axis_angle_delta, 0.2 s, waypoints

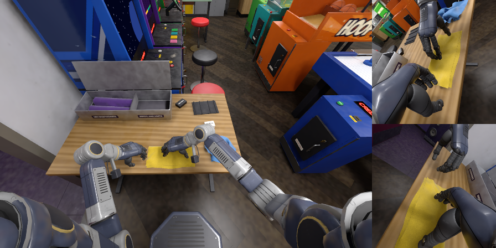R 426 54 41, 1 5 -100, 9 99 5, 96, tips 16 -12 123, 21 105 125, 4 106 125, -13 107 121, -27 101 104. L 382 227 73, -1 2 -100, -68 74 2, 37, tips 15 -21 124, 21 -73 126, 4 -73 125, -13 -73 121, -28 -75 109. Base. Head 0 52. Camera 108 0 709, 61 0 -79, 0 -100 0

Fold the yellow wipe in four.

right position: 0.6 1.5 0.0; rotation: -0.39 0.15 0.91 3.9; thumb: 0.0 0.0 0.0; index: 0.1 0.1 0.0; middle: 0.0 0.0 0.0; ring: 0.0 0.0 0.0; little: 0.0 0.3 -0.2
left position: 1.3 1.6 0.5; rotation: -0.62 -0.51 -0.59 0.8; gripper: 3.7; thumb: 0.0 0.0 0.0; index: 0.0 0.0 0.0; middle: 0.1 0.0 0.0; ring: 0.0 0.0 0.0; little: 0.0 0.0 0.0
